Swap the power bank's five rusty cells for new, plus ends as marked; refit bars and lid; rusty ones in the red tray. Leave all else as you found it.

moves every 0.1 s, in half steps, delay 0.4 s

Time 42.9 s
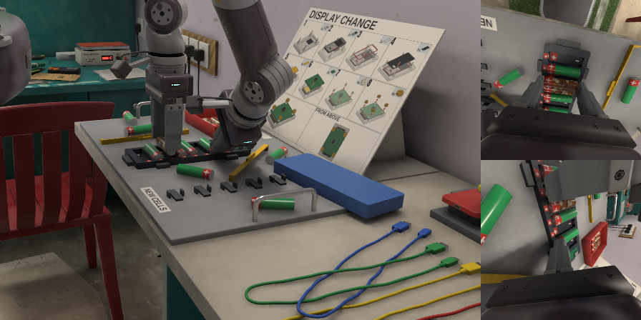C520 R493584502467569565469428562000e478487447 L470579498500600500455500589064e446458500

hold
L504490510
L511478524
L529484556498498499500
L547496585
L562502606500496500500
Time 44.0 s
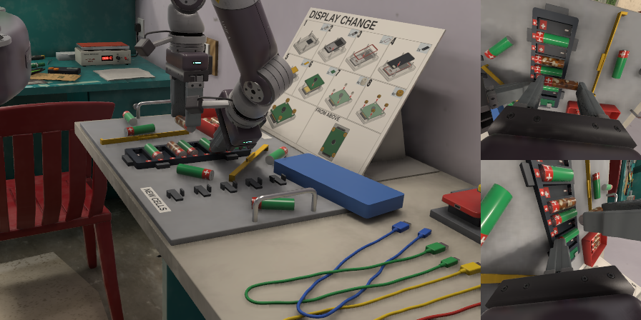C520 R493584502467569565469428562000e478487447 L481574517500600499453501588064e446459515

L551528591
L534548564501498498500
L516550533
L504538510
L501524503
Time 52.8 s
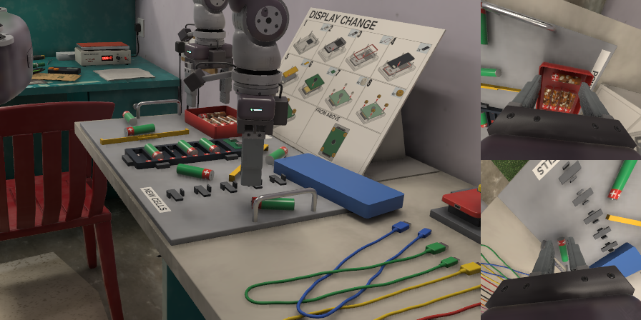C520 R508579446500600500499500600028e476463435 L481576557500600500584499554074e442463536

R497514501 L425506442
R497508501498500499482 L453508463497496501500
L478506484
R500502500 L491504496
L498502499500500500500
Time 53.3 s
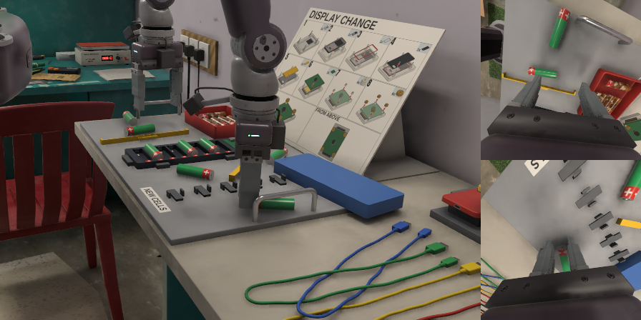C520 R508587446500600500499500600028e478468436 L455575537500600501579500561074e435453527

R500502500501500498492 L498502499
R498498499
R498494499
hold
hold
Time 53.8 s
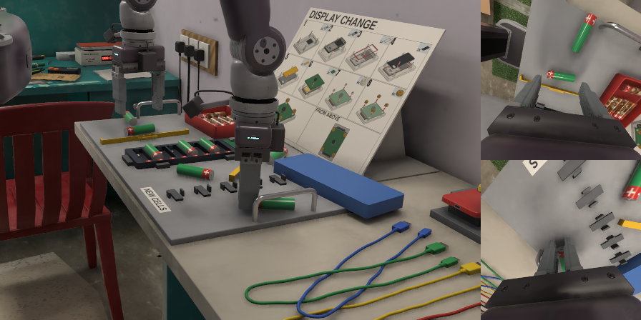C520 R507587446500600499499501600017e478468437 L451576534500600500579500562074e435453527

hold
hold
hold
L500502496
hold
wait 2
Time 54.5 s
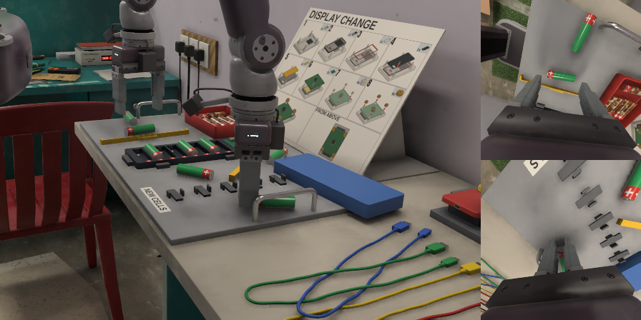C520 R507587446500600499499501600017e478468437 L451576534500600500579500562074e435453527

R491500511502500501500 L497526501
R484502522 L497550503
R484506522 L497546503
R489510517 L497530503
R492508510 L497518501
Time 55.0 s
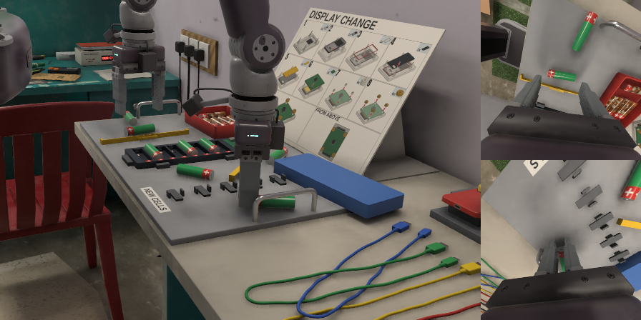C520 R507586447500600500499500600017e478467437 L451578533500600500579500562074e436454527

L498510499501502498478
hold
L498504499500500500500
hold
hold
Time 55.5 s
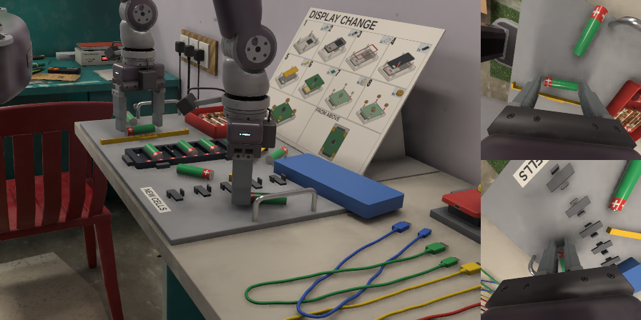C520 R505587450500600500499500600017e477468440 L451585534500600500579500561064e439461529

hold
R498502499
R498500499500500500511
hold
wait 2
R500498500 L498500499
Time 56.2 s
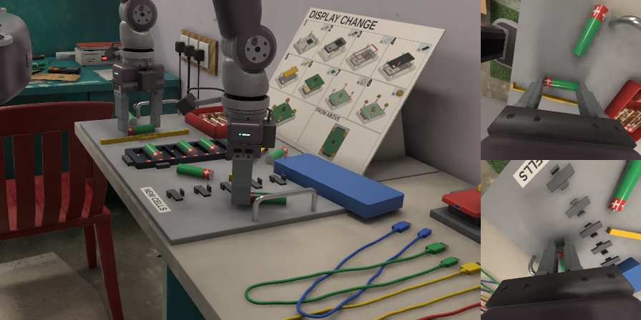C520 R505587450500600500499500600027e477468440 L451585534500600500579500561064e439461529

R500480500500508500500 L499486497500498500500
R503462499500522500500 L503472493500492500500
R509466499500552500500 L512470472498470499500
R513482499500578500540 L522478448496444498500
R520490500500596500540 L536486424492420499500
R520490498499600502525 L545494413489406500500
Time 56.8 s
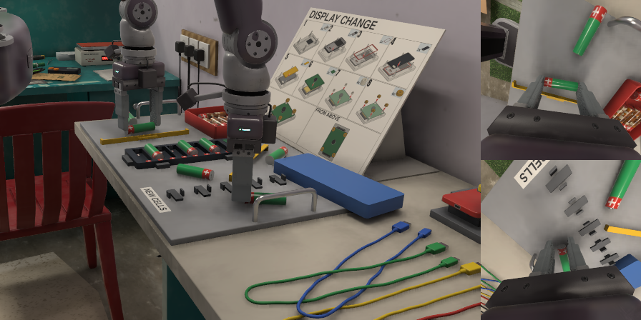C520 R505583451500600500506500600028e475464439 L452582533500600500577500563064e438458528

R520490498500602500500 L549496404487398499500
R520490500498602499500 L547496405487398501500
R515490500498594499500 L542496416487408501500
R514492502498582499500 L534498430488422503500
R510496502500558500500 L525498452490446502500
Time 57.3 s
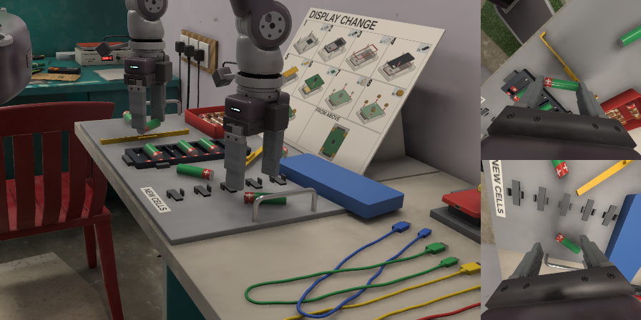C520 R510579450500600501578500563073e476463438 L461579514503600495516505599064e441456514

R506498500500538500500 L515500469493466501500
R502500501500518500500 L506502485496484500500
R498500499
hold
hold
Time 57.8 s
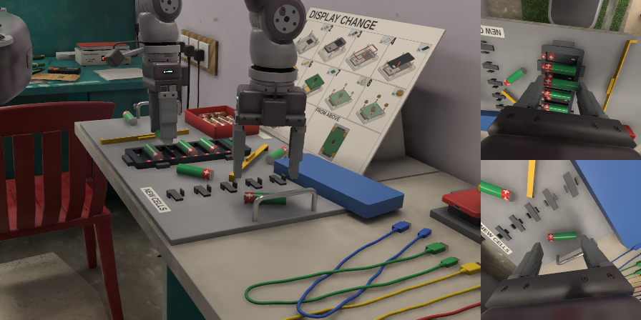C520 R514577450499600501600501504073e477463437 L469578498506599488457513590064e444456505

hold
hold
L496502500
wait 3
L497516503
L497528503501498498500
L497528503
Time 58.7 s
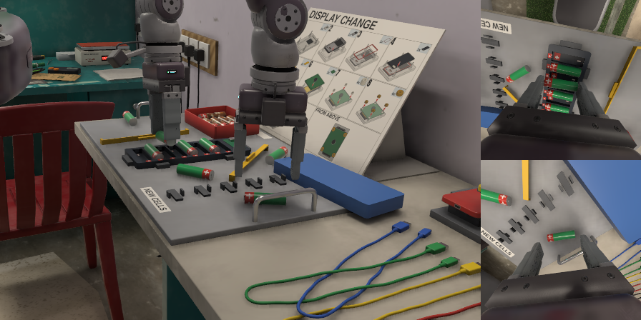C520 R514577450499600500600501502073e477463437 L469578498506599488456514589064e444456505

L497520503
L494512504502500501500
L496508505506500502500
L495510502512500507500
L496516500518500510500
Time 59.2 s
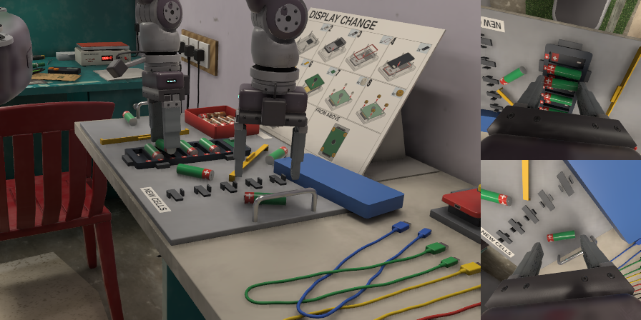C520 R514577450499600500600501502073e477463437 L469583498506599488455514588064e445461505

L496520500517500507500
L497518501
L497520501
hold
L497518501501500503500
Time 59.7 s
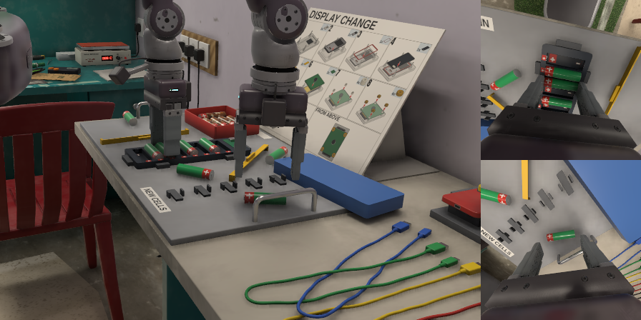C520 R514577450499600501600501502073e477463437 L469585498501600499455501589064e450461500

R502502501
hold
hold
R499524502499502497500
R499546502
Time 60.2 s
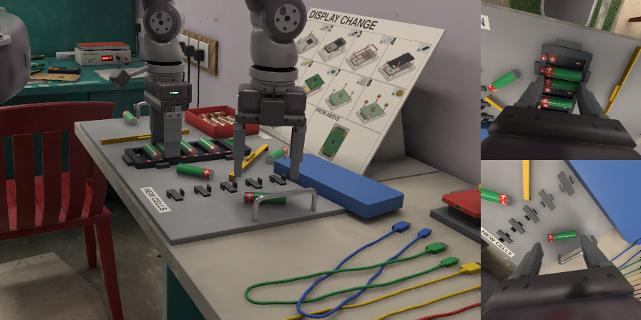C520 R514577450499600501600501502073e477463437 L469585498500600500455501589064e450462500

R501544503
R501528503
R499516502
R497510501500502500478
L497510501
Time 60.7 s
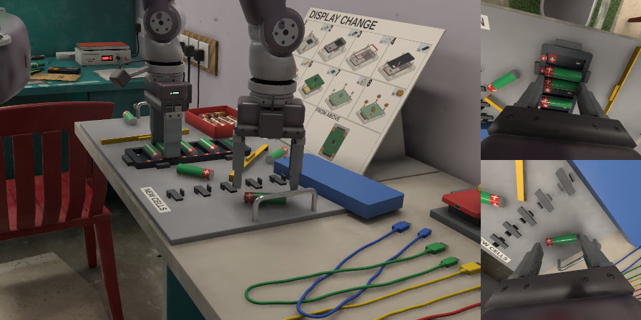C520 R514583450500600500600500501073e479468438 L469585498500600500455501589064e450462500

L496502500500500500510
hold
L497500501
hold
L497498501
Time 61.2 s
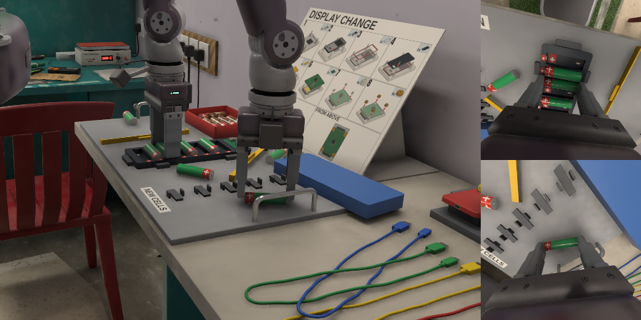C520 R514585451500600500600500500064e480470439 L469585498500600500455500589072e450462500

L495482507500492500500
R498502499 L492464514500478500500
R497488501500498500500 L482470532500450500500
R496472505500494500500 L475488548500424500500
R487466525498476499500 L468498560502406501500
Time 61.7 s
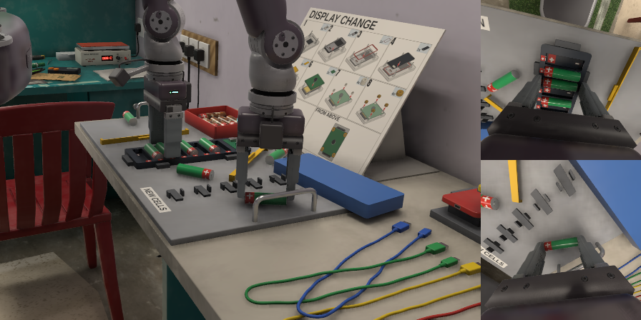C520 R514585451500600500600500500064e480470439 L469583499500600500453500588074e449460500

R473468547496452498500 L466498566502398501500
R462482571494426498500 L463498567500396500500
R453494586494410500500 L465498568500394500500
R448502593492402503500 L465500568500396500500
R448502597492398503500 L466500566502396501500
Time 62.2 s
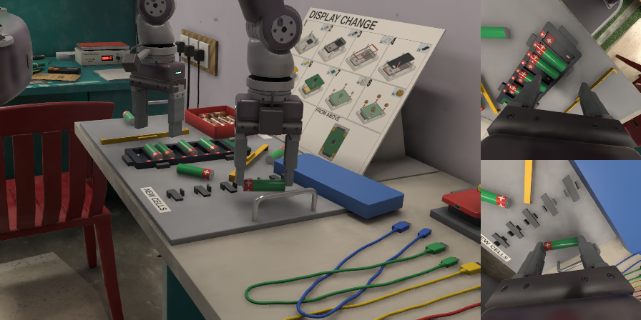C520 R512579455501600499598499518064e476464442 L463579511500600500407500538074e446455510

R448502597491396505500 L466498566502394501500
R448502597493398506500 L466498566502394501500
R449502596492400508500 L466500564502396501500
R452502593492404508500 L466500564502396501500
R458502580492416508500 L466498564500398500500
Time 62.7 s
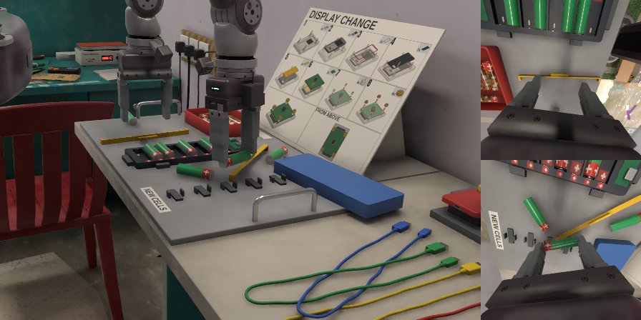C520 R499578480504600493548505588064e466465459 L454578529500600500417500445074e441453525

R465502563493432506500 L467498562500400500500
R475502544496452505500 L472498556502410501500
R485502526497470503500 L477500545502426501500
R493502512499486502500 L484500532502446501500
L488500523502462501500
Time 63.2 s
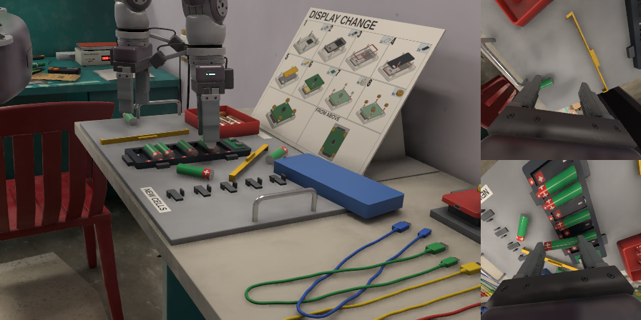C520 R487578502506599488470513594064e457469473 L445577547501600499497499400074e434452539

L493500510502480501500
hold
hold
hold
hold
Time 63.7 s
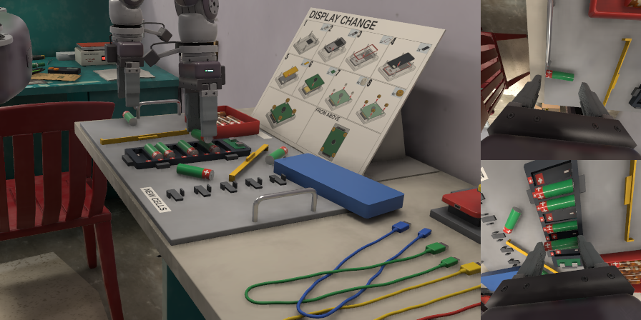C520 R485579506506599488457514589064e456470475 L441577555500600500542500409074e429452545

hold
R500500496 L500500496
hold
L500500496
R499502497
hold
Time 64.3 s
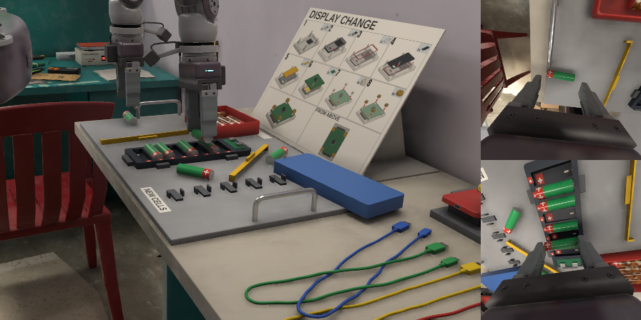C520 R485579506506599488457514589064e456470475 L441576555500600500542500409074e429452545

R496508498
R492518499
R491524501502498501500
R496522500
R497516501502500501500
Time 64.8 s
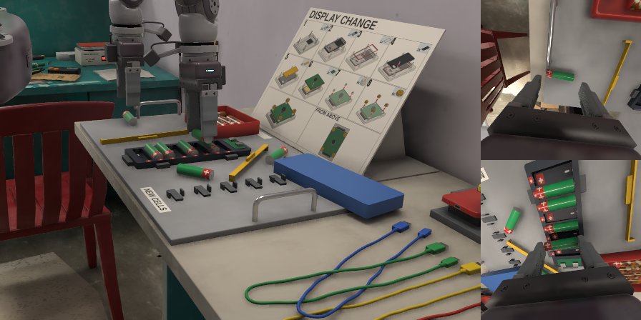C520 R485579506506599488457514589064e456471475 L441576555500600500542500409074e430452544

R497510503506502502500
R497510503511500505500
R496514498520500509500
R499516497520500509500
R499520497
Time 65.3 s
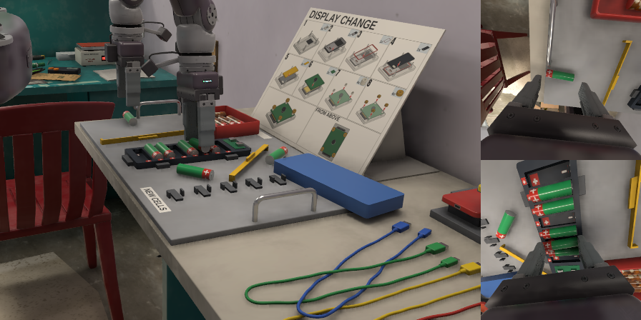C520 R483584507505599489456512589064e456474476 L441576555500600500542500409074e430452544

R499520497
hold
hold
hold
hold
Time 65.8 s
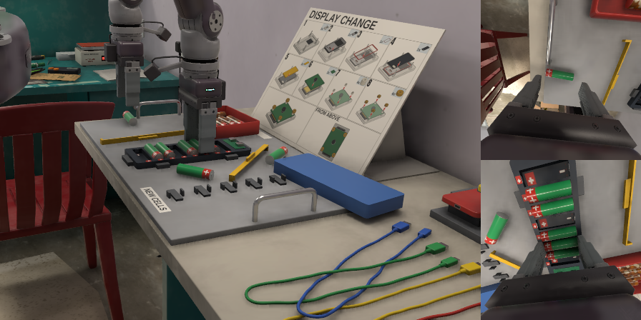C520 R484585507501600500456500590064e459473473 L441576555500600500542500409074e430452545

R499510497
R499502497501500503510
R499500497
hold
hold
R498496495501498498500 L499504497
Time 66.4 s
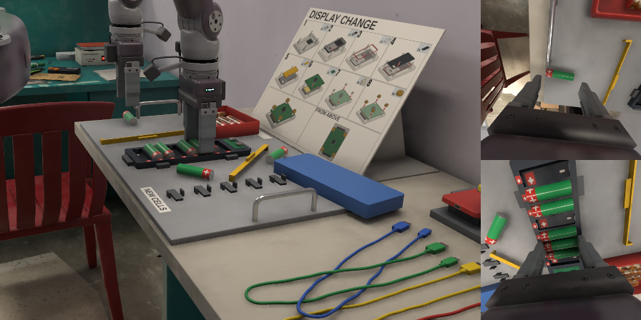C520 R484585507500600500456500590064e459473473 L441576555500600500542500409074e430453545

R497478486501492498500 L501526503
R500462470500480500500 L502546505
R502466434500456500500 L501544503
R502484399499434502500 L500528500
R500492387499428502500 L499516497
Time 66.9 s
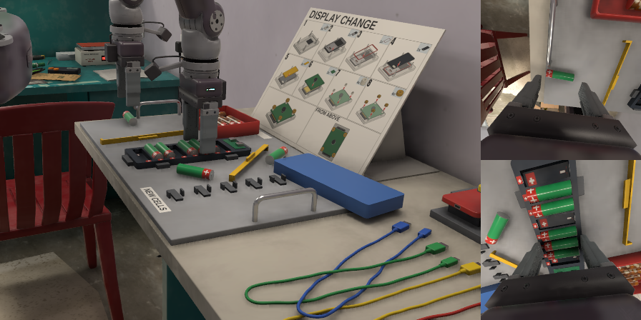C520 R483584506500600501455500589074e458470472 L442577555500600500542500409074e430454545

R499492393498432499500 L499510497500500500478
R500496422498448499500
R499498452497466501500
R499500478
R499502491498496499500
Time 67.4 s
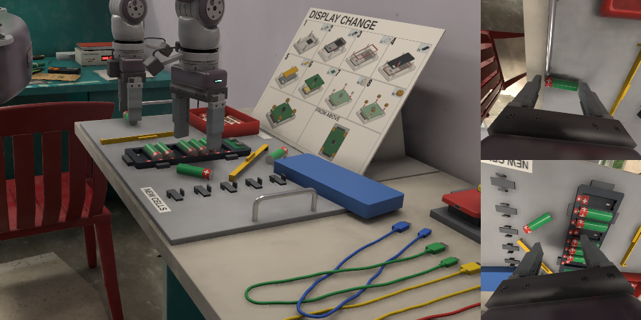C520 R484577485500600501419499558074e460459459 L442585556500600500541500409074e433461548

hold
R498502499500500500500
hold
hold
hold
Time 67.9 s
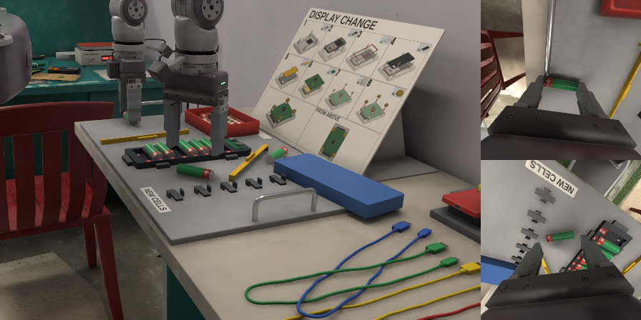C520 R485577476500600500408500540074e461458456 L442585556500600500542500409064e433461548

hold
hold
L498504499
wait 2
R501526498
R503546497
R503544497
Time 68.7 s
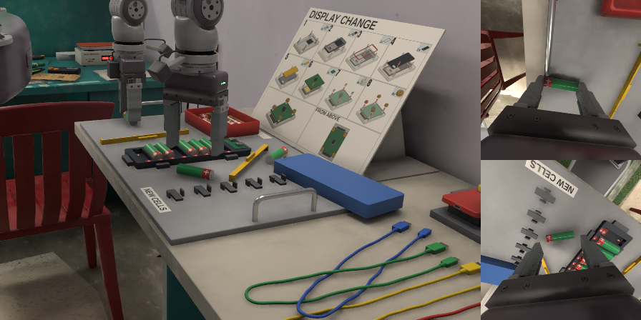C520 R484577476500600500408500540074e461458456 L442585556500600500542500409064e433461548

R501528498
R498518499
R498512499500500500478
hold
hold
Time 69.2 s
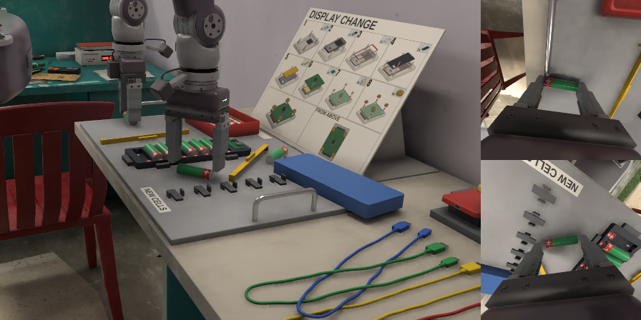C520 R485585476500600500408500540074e464464458 L442585556500600500542500409064e433461548

hold
R498500499
R498486499
R495470502500504500500
R477460514499518497500
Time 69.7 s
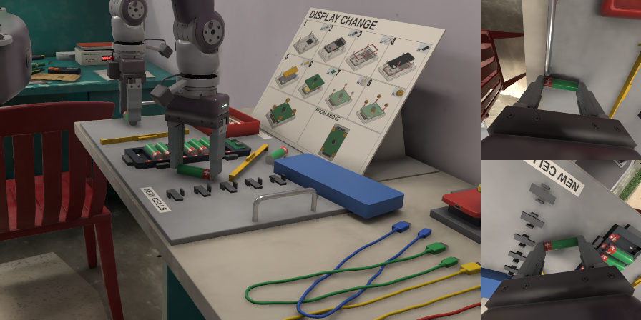C520 R485586476500600500408500540064e465465458 L442585556500600500542500409064e433461548

R455458529493534495500
R430472548490554493500
R414490559489568491500
R414500559491568490500
R423504548494558489500
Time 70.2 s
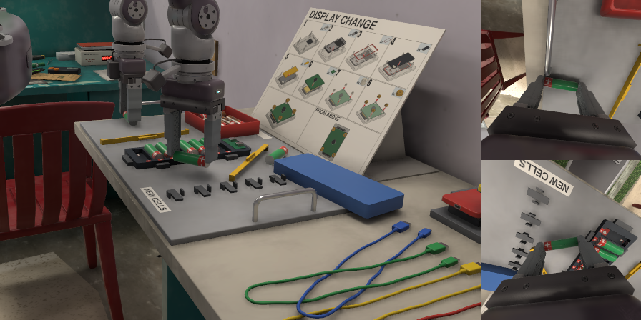C520 R480578479502600498414503551064e458459459 L442585556500600500542500409064e433461549

R447510532497538492500
R471514518499522497500
R489512506500510500500
hold
hold
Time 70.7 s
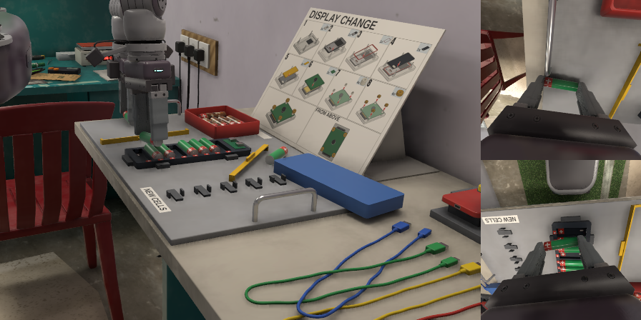C520 R461577493507599488451514586064e443460470 L442585556500600500541500409064e433461548

hold
R496514500500502500500
R495526502
R495526502502502501500
R496520500
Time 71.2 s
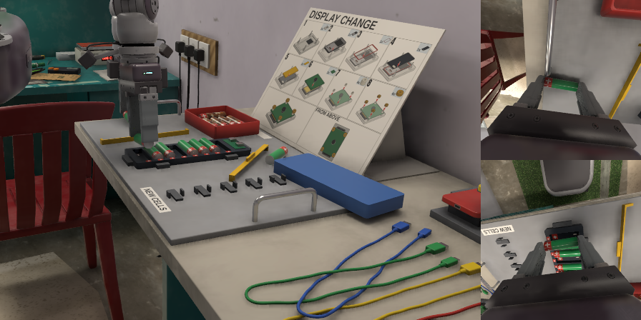C520 R459578494506599488455514588064e442461471 L442585556500600500542500409064e433461548

R497512501504500502500
R497510503507500503500
R496512500514500508500
R497516501521500511500
R500518500517500507500
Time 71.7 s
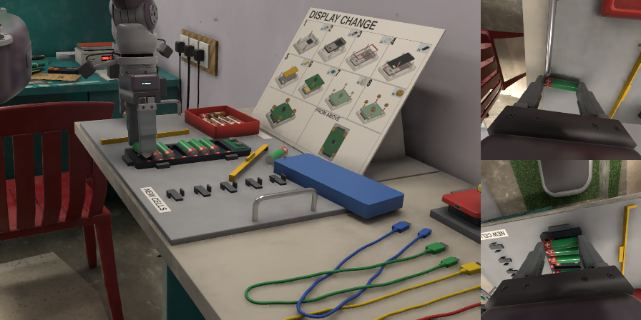C520 R459583494505599489456512589064e443465473 L442585556500600500542500409064e433461548

R498518499
R498518499
hold
hold
R498508499
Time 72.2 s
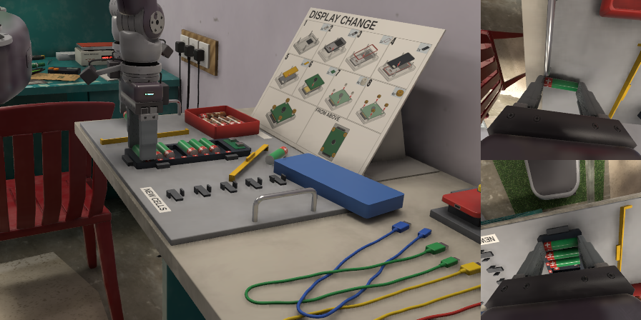C520 R459585494500600500456500590064e446464471 L442585556500600500542500409064e433461549

R498502499502500501510
R498500499
R500496500500498500500 L500500500
R509482499500490500500 L500486500
R521472502500478500500 L499466497501504498500
